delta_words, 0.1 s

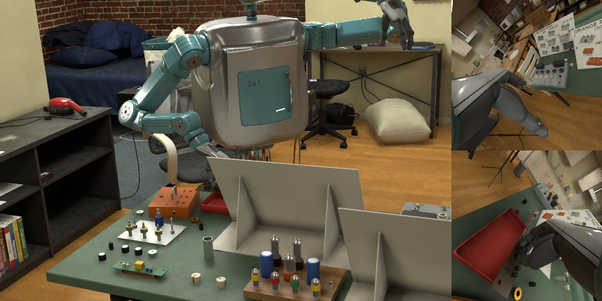R -65 714 1847, -7 98 -16, 92 0 -38, 18, tips 15 31 124, 24 64 125, 6 63 125. L 515 314 1960, 0 100 0, -41 0 91, 96, tips 15 12 123, 21 -106 124, 4 -106 125. Base. Camera 807, -2 31 95, 100 6 0

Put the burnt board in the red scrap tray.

R right 35 down 9 away 8 tipnear 1 close 15t501511497i499496499m500494498 L right 0 B500500500
